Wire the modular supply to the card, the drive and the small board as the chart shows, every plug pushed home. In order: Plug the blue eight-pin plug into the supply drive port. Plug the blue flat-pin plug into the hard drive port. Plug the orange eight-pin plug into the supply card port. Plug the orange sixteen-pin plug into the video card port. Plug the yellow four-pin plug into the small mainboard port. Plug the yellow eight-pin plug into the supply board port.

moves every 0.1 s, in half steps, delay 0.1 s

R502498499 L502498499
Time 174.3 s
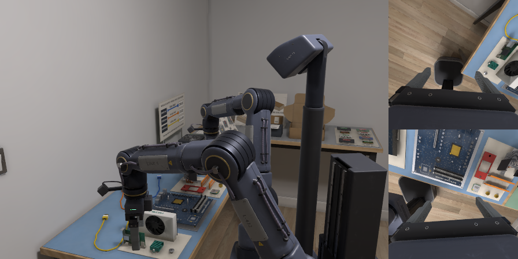C515 R515637604500600500496500600110e553557538 L455640467500600500496500600110e515563420

R502494499 L502494499
R503482498e500484500 L502484499e500484500
R503468498e500468500 L503468498e500468500
R503456498e500458500 L503456498e500458500
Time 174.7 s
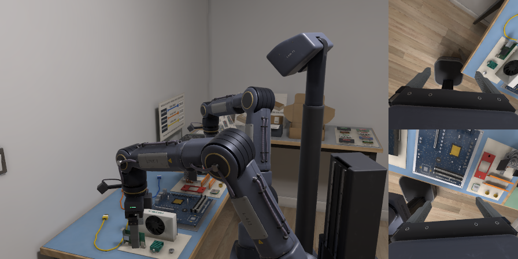C515 R515635604500600500496500600110e553556538 L455638467500600500496500600110e515562420

R500446497e502456499 L502446496e502456499
R502448499e502458499 L500448497e502458499
R503454498e500460500 L502456499e500460500
R503460498e498460501 L503462498e498460501
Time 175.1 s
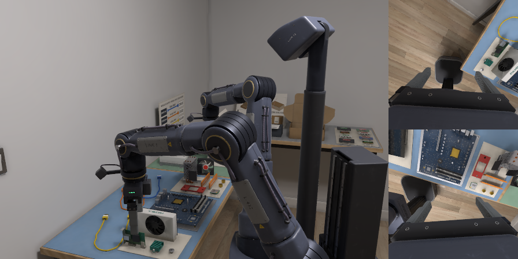C515 R515624604500600500496500600110e553547538 L455627467500600500496500600110e515553420

R502458499e498458501 L503460498e500458500
R502458499e500458500 L503458498e500458500
R503456498e500458500 L503456498e500458500
R502460496e500460500 L502460499e500460500
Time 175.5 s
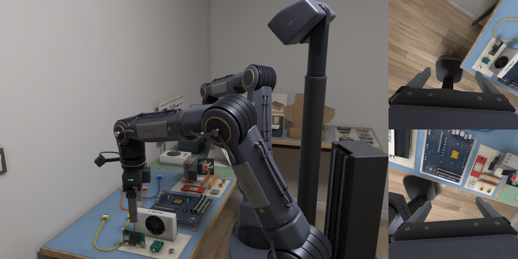C515 R515615604500600500496500600110e553538538 L455618467500600500496500600110e515544420

R502464496e498460501 L502464499e498460501
R502474499e497464502 L502476499e497464502
L502490496
hold
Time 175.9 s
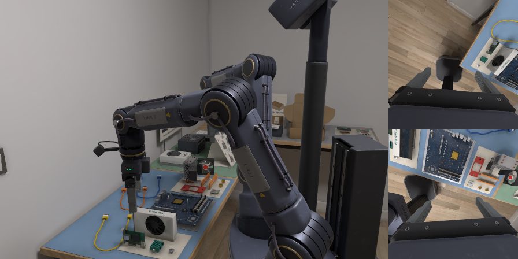C515 R515609604500600500496500600110e553529538 L455612467500600500496500600110e515535420

hold
hold
hold
hold
B500496500
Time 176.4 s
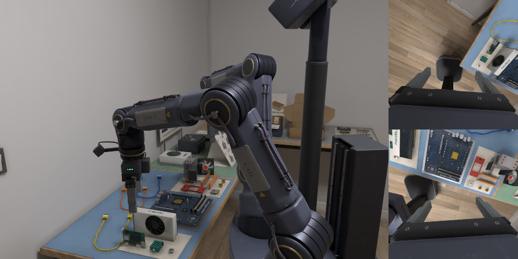C515 R515609604500600500496500600110e553529538 L455612467500600500496500600110e515535420

B499491499
B498485498
B498478498
B497472497
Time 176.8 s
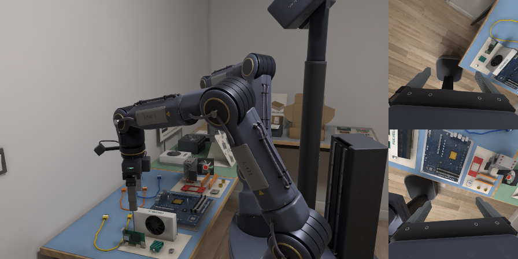C515 R515609607500600500496500600110e553529542 L455612471500600500496500600110e515535424

B496467497
L503498500 B496461496
B496456496
B495451495
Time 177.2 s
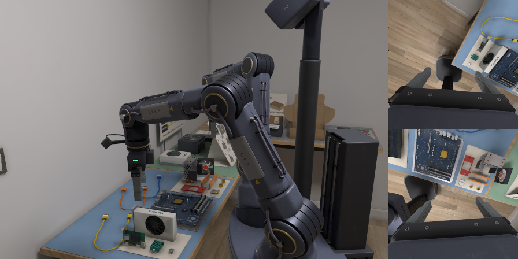C515 R518609622500600500497500600110e555529556 L456612486500600500497500600110e516535438

B494448495
B493443494
B493439494
B493436493
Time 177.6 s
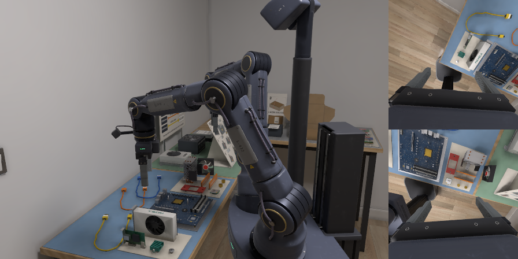C515 R522609645500600500499500600110e558529579 L458612511500600500499500600110e517535462

B493433493
B493430493
B493429493
B492429493
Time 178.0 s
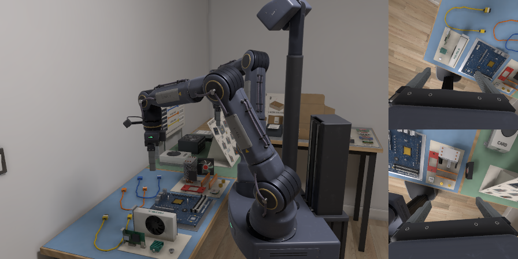C515 R528609676500600500501500600110e562529609 L461612543500600500501500600110e519535492

B492427493
B492427493
B492429493
B492428492
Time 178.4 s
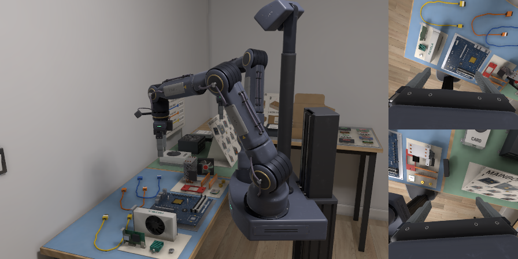C515 R535609709500600500503500600110e567529640 L465612577500600500503500600110e522535525

B492429493
B492433493
B493435493
B494438494
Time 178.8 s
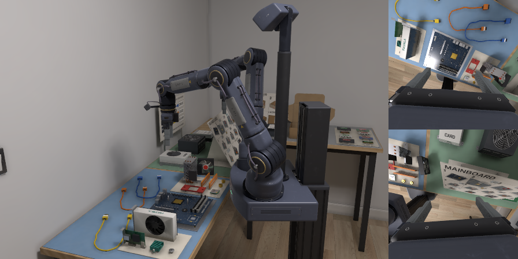C515 R542609740500600500505500600110e574529671 L470612610500600500505500600110e525535557

B494441494
B494445494
B494449495
B495455496
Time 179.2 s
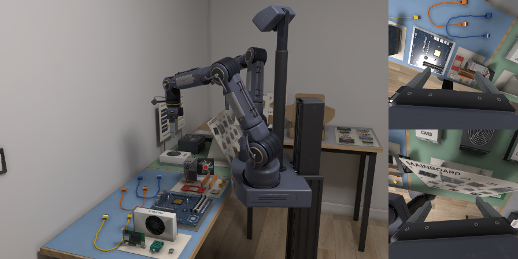C515 R549609767500600500507500600110e579529697 L474612638500600500507500600110e529535584

B496458496
B496464496
B497469497
B497476498
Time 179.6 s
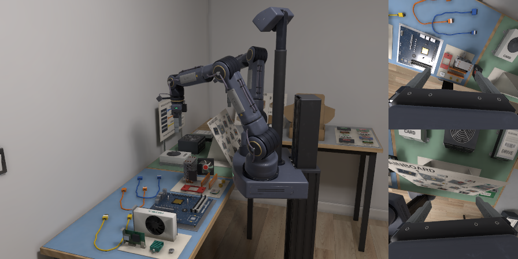C515 R554609785500600500508500600110e584529715 L478612657500600500508500600110e531535603

B498482498
B499488499
B500493499
hold
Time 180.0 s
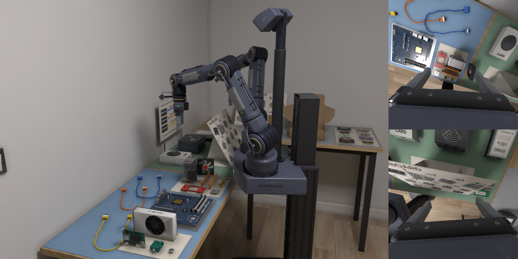C515 R557609794500600500509500600110e586529723 L480612666500600500509500600110e533535611

hold
hold
hold
R499498498500502500494 L500498500500502500493
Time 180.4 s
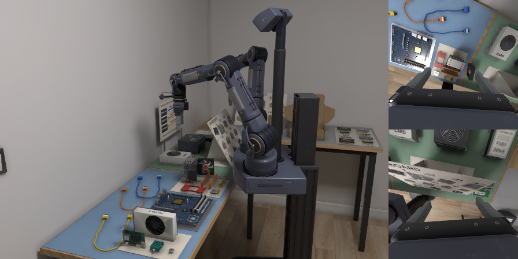C515 R557609794500600500509500600110e586529724 L480612667500600500509500600110e533535612

R482496486500508500500 L494500502500508500500
R462494469500518500482 L488502504500518500480
R438498454498530501500 L480510510500528500500
R421504444498536501490 L474522515500536500482
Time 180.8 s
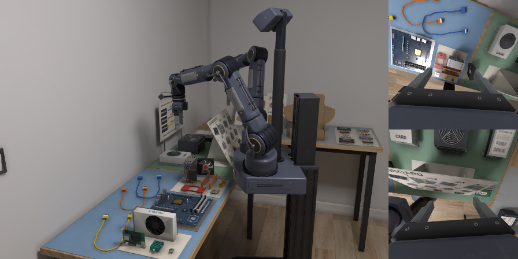C515 R552608791500600500516500599092e586529724 L478612668500600500516500599097e531536613

R409512438498540501500 L470534517500540500500
R412518438498542501490 L470538517502540499489
R414524437498542501500 L471542514502540499500
R412526438497540502492 L471544514500540500491
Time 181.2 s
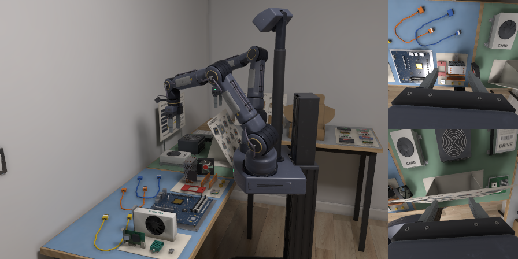C515 R534611779500600499543501590072e586529725 L471619672501600500543500590068e524541617

R413530440497540502500 L472546516500540500500
R413534440498542501494 L470550517500540500493
R417536442500540503500 L472550516500538500500
R418538443500538503495 L472552513500536500495
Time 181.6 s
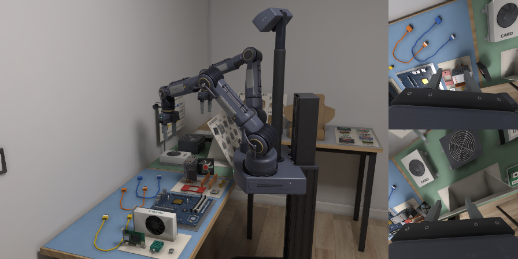C515 R514618766499600498569503573058e579531731 L465629676501600499568500573052e516549621

R420542442498538504500 L474554515500536500500
R418546443498538504500 L472556516500538500500
R421548447500538503500 L472556513500536500500
R422552446500538503500 L474558515500534500500
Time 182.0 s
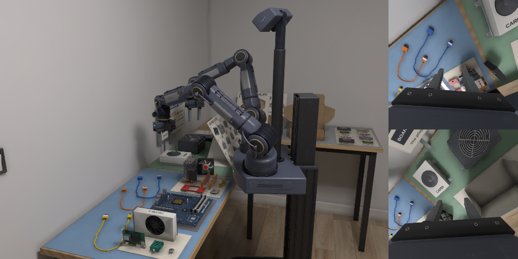C515 R496628755496600497586505551053e566535737 L458641679502600498586500551047e508558626

R424556447500536503500 L475558513498534501500
R428560449500534503497 L477560512498534501497
R432564451500532503500 L477564512501532502500
R435570456500530503500 L478568511501530502500
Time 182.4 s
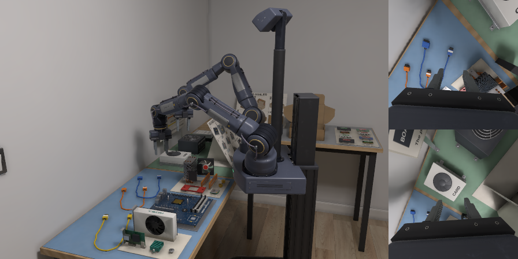C515 R478640743495600498597506526053e549541739 L452655683501600496596500527047e503570631

R445576463500526503500 L482570509500524500500
R461578471501520502500e432546496 L488572507500518500500
R481564484501510502500 L494560502
R495550494 L500546500
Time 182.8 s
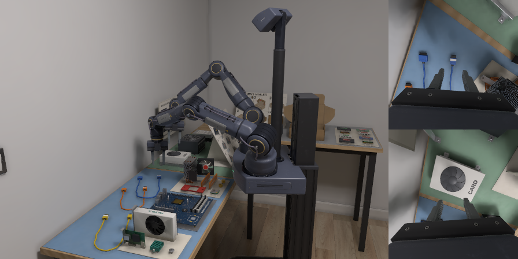C515 R466657736494600500600506506050e532550737 L447670685501600496600500508044e498583635

R503524498 L502522499501500502500
R503506498
hold
R502498499 L503498498500500500500
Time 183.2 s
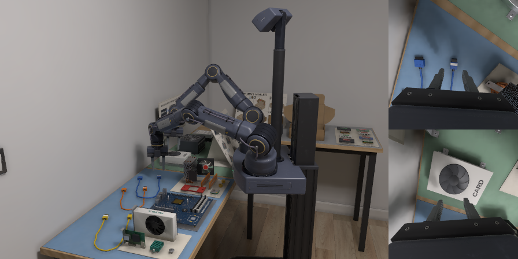C515 R465664735493600500600507505050e528553737 L447677686500600497600500507044e498586636

hold
L502498499
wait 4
R503496498 L504498495
hold
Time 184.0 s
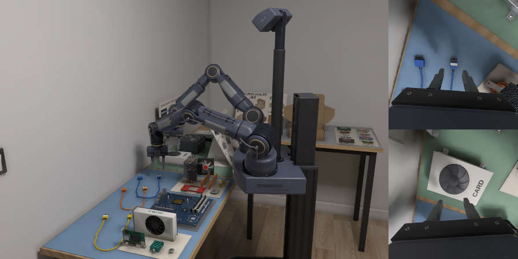C515 R465664735493600500600507505050e528553737 L447677686500600497600500507044e498586636

L502496496
R502498496
hold
hold
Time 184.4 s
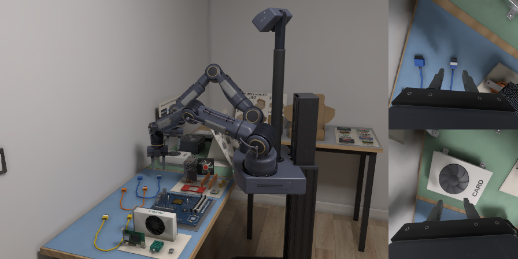C515 R465664735493600500600507505050e528553737 L447677685500600497600500507044e498586636

L503516500500500500495
L503534500
L503546500
L502546499
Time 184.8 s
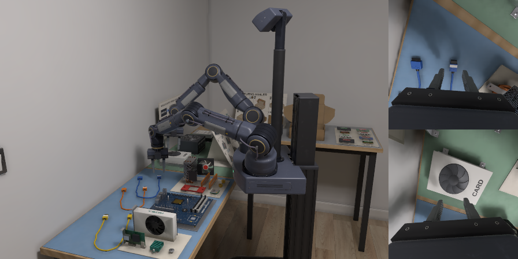C515 R465664735493600500600507505050e528553737 L447682686500600496600500507044e497588637

L503538498
L502522499
L503510498
L503502498
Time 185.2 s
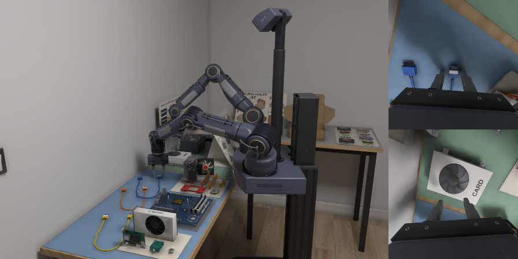C515 R465664735493600500600507505050e528553737 L448689686500600496600500507039e496594638

hold
L502498499501500502461
hold
hold
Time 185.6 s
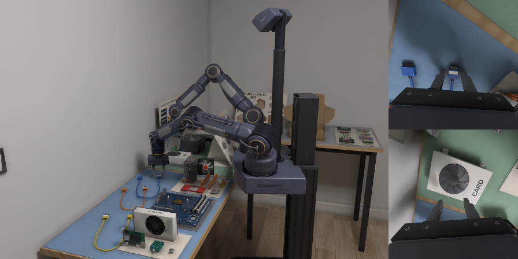C515 R465664735493600500600507505050e528553737 L448689686500600497600500507039e496594638

hold
hold
hold
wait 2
L505476494
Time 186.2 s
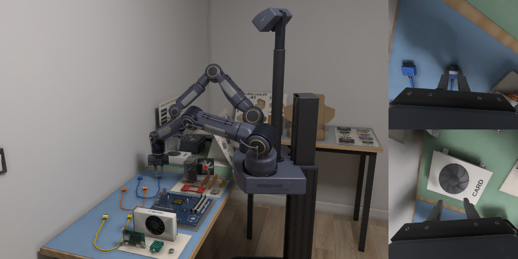C515 R465664735493600500600507505050e528553737 L448689686500600497600500507019e496594638

R500498497 L511454484502500499500
R493498488 L522444466510502500500
R481498471 L536450448517500500500
R462500446500498500500 L540468443521500502500
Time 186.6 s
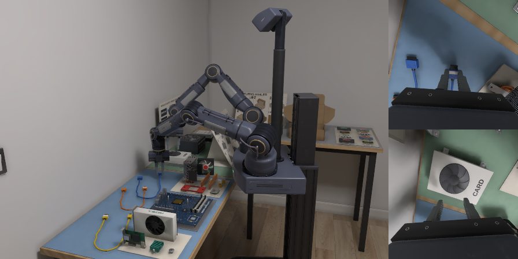C515 R464664734493600500600507505050e528553737 L450682683500600500600500507019e497584632

R442502426 L538488450521500502500
R433510416500496500500 L530498460520500500500
R430514412 L525498467517500500500
R433518413 L519498476513500500500
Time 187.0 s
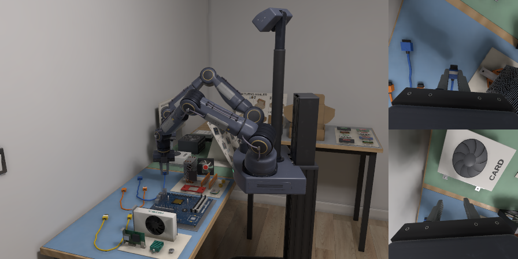C515 R453665720493600500600507507050e519558729 L457678672498599515600501507019e497571615

R434520414500498503500 L515498484507500500500
R431522414500496503500 L510498490504500499500
R433524416e450572445
R434526417500498500500
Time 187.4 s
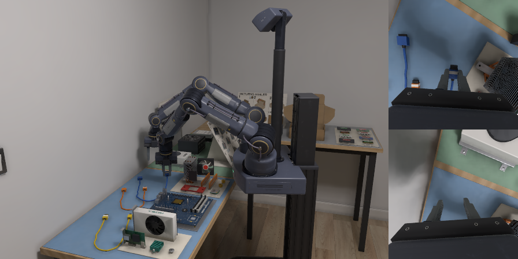C515 R438670701493600499599507509050e507569717 L460678668499597522600500507019e497568608

R439526421500498500500
R452518438
R467512455
R483504480
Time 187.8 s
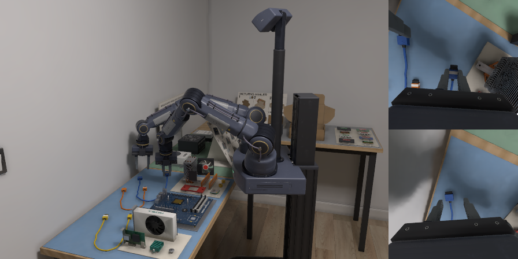C515 R424675685494600499599506510050e498586704 L460678668499597522600500507019e497568608

R495500494
hold
hold
L502500499
hold
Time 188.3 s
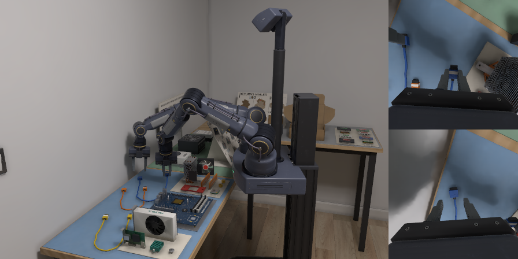C515 R422676682493600499599507510050e497590701 L460678668499597522600500507019e497568608

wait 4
L501498502
hold
hold
hold
R504516505500496500495
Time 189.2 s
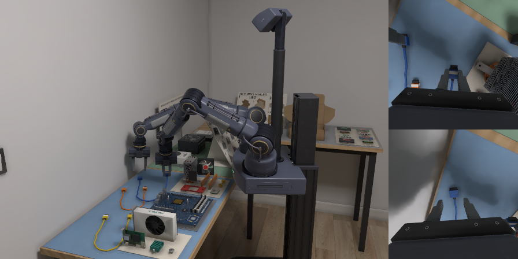C515 R422676682493600499599507510050e497589701 L460678668499597522600500507019e497569608

R502534506500494500500
R502546506500494500500
R501548504
R502540503
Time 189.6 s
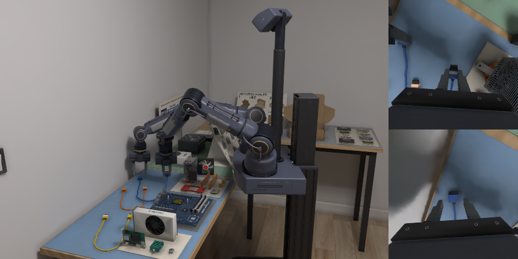C515 R422684683493600499599507514046e496594701 L460678668499597522600500507019e497569608

R503526500
hold
R502502499
hold
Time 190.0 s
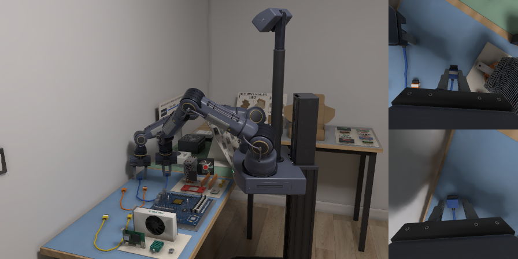C515 R422689683493600499599507514045e496598701 L460678668499597522600500507019e497569608

R504498499500500500460
R504498499500500500460
R502498499500500500460
hold
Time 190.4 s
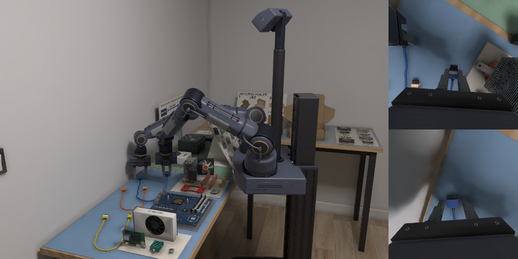C515 R422689683493600499599507514045e495598701 L460678668499597522600500507019e497569608

R503498500498500501460
hold
R503498500501500502500
hold
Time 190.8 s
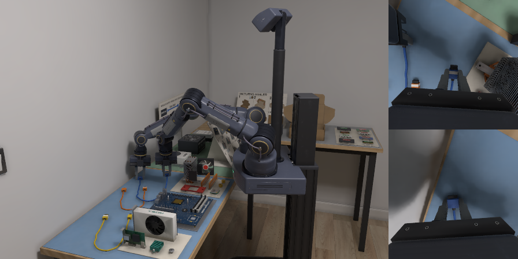C515 R422689683493600498599507514026e496598701 L460678668499597522600500507019e497569608

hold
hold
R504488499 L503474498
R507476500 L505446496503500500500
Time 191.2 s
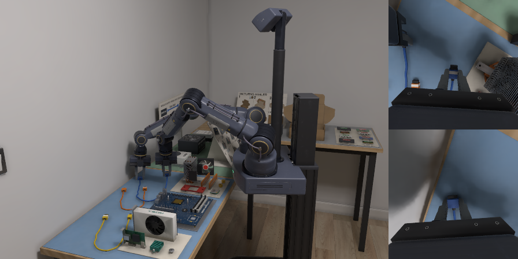C515 R422689683493600499599507514026e496598701 L460677668499597522600500507019e497569608

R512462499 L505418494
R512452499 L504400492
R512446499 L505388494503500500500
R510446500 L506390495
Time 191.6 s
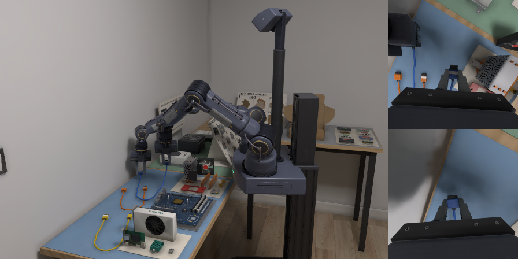C515 R423680683492600499599508514027e497591702 L460659667498597524600500507019e503559603

R511444504502496499500 L506388498502498499500
R513444510502494499500 L506388501500494500500
R514440519502490499500 L508386504500490500500
R515438526500488500500 L512390506499486498500
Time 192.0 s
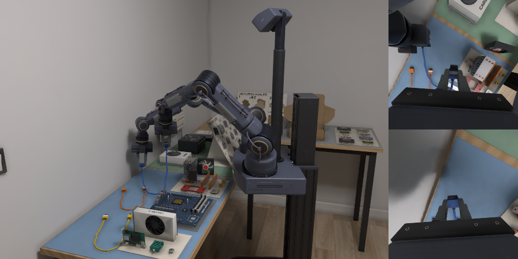C515 R425668685493600500598507517026e500582704 L461634666497597525599500510019e512549598

R517436537502484499500 L512390509499482498500
R518432544502480499500e520462537 L512392513497480500500
R520424555504476499500e527458543 L514392515497476500500
R523422565506472501500 L515402516497472500500
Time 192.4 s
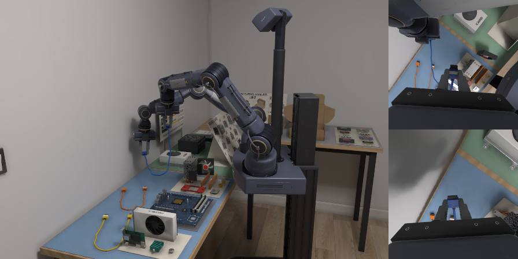C515 R429654693493600500595506530026e504572710 L464610669494597523597500524019e520542599

R524420569506470501500 L514414515497468500500
R526420573504470499500 L512430516500466500500
R529422576504468499500 L509452516500464500500
R531426579506466501500 L508472514497464500500
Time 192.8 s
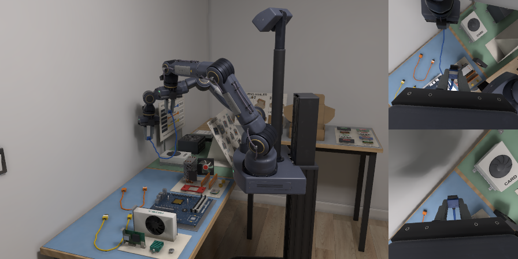C515 R434637709493600502586505551026e513561720 L466593672489597521588500547019e526538603

R532428583507464502500 L506490515497464500500
R533432582507464502500 L505504516499464498500
R536434583506464501500 L499512516499462498500
R540438585506464501500 L496516515499462498500
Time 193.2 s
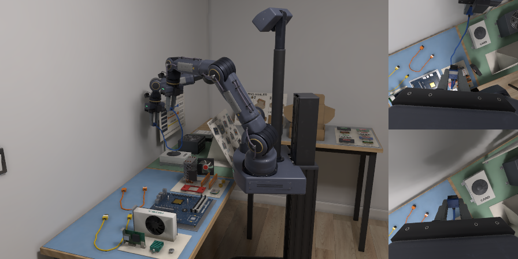C515 R441622727490599504569504572026e523553728 L467592676485598515572500570019e528537608

R543444588505462504500 L495520516499460498500
R545450588506460505500 L493524520499458498500
R551460592506460505500 L488526524500456500500
R554470590505458504500e555490541 L482528526500456500500
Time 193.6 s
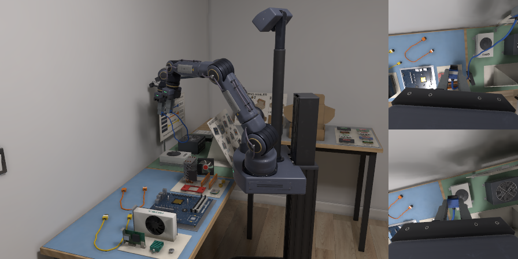C515 R450611746486599505545502589026e535547737 L465596681483598509547500588019e527538615

R556476586504458505500 L479530528499456498500
R557478584504458505500 L477532529499458498500
R546482563504466505500 L482524526500466500500
R535486541502476503500 L486516518502476499500
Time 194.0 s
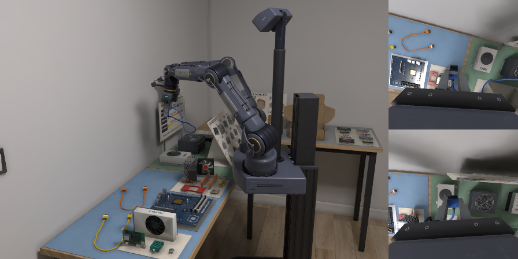C515 R462606766481598502516501599026e548545744 L460603687482598503517500599019e524544626

R519492519 L493508508502488499500
R508496504
hold
hold
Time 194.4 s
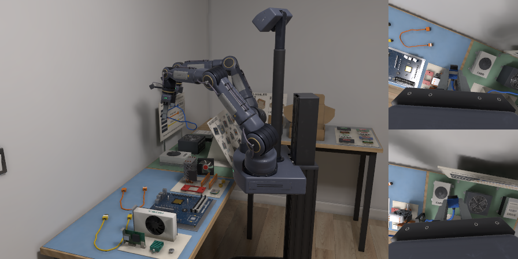C515 R465605769480598501509500600026e552544746 L458605690482598502508499600019e522547630

R502498499501498502500
hold
R503498498500500500500 L502498496
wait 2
L502498496
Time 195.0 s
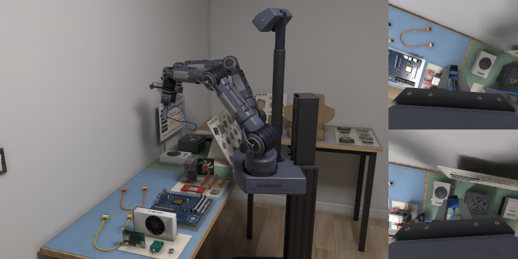C515 R465605769480598502509500600026e552544746 L458605689482598502509499600019e522547630

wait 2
B500497498
B499489494
B498477488
B496466482
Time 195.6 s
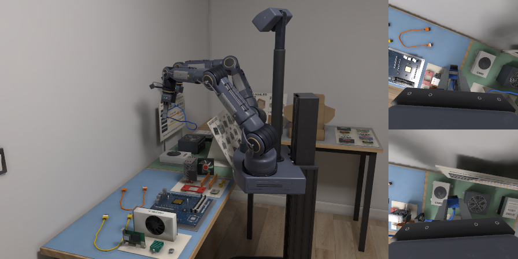C515 R466605771480598502509500600026e553544748 L459605691482598503509499600019e522547633

R504500505 B495456476
B494447472
B493441468
B492437466
